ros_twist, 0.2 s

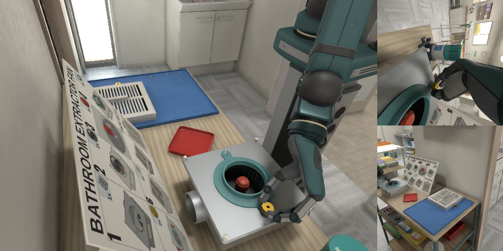R 569 401 102, 65 -12 -75, 12 99 -6, 18, tips 15 30 125, 22 62 126, 4 62 125. Base. Camera 837 544 496, -38 -67 -64, -89 45 5

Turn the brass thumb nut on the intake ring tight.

twist: {linear: {x: 0.001, y: 0.000, z: -0.003}, angular: {x: 0.09, y: 0.26, z: -0.20}}
gripper: {position: 0.001}
thumb: {thumb_x: 0.000, thumb_y: 0.031, thumb_z: -0.006}
index: {index_x: -0.002, index_y: -0.021, index_z: -0.007}
middle: {middle_x: 0.000, middle_y: 0.009, middle_z: -0.005}
cmd_vel: {linear: {x: 0.000, y: 0.000}, angular: {z: 0.00}}
